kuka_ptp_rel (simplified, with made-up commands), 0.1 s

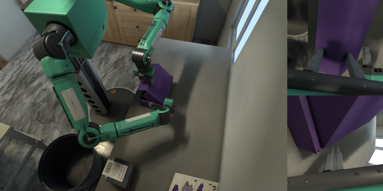R joints 29 40 -49 86 95 -56 20, 563 -151 881, 5 77 -64, 8 64 77, 0. L joints 71 4 -95 105 65 -90 5, 418 -109 1006, 9 -1 -100, 99 -12 9, 53. Torso joints 797. Base. Camera 595 -663 1812, -19 49 -85, 97 22 -9

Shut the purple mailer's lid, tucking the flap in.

R: PTP_REL {A1 -0.43, A2 0.35, A3 -0.06, A4 0.82, A5 -0.14, A6 0.18, A7 0.21}
L: PTP_REL {A1 -0.36, A2 -0.09, A3 -0.78, A4 -0.05, A5 -1.61, A6 0.42, A7 0.64}
L: GRIP(56.3)
